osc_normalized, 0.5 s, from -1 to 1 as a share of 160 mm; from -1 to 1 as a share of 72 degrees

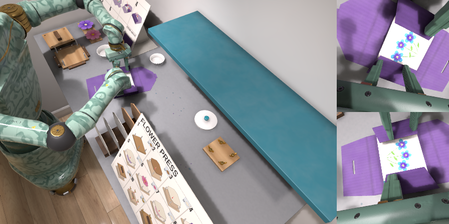R 536 68 35, -16 49 -86, 95 32 1, 0. L 542 183 42, 6 -20 -98, -87 -49 4, 45. Base. Camera 728 -615 870, 4 55 -83, 100 -1 5

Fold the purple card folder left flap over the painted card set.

[0.000, 0.000, 0.000, 0.000, 0.000, 0.000, 1.00, 0.063, -0.191, 0.045, -0.036, 0.117, 0.581, -0.72, 0.000, 0.000, 0.000]
